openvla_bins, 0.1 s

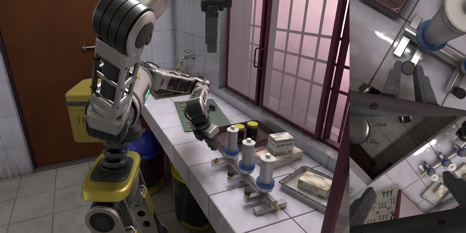R 86 -176 675, 4 92 40, 6 -40 91, 110. L 153 117 1139, 38 71 60, 60 30 -74, 20. Base. Camera 1506, -4 -92 -40

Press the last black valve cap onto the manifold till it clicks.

128 128 128 128 128 128 255 128 134 126 128 128 128 23 128 128 128
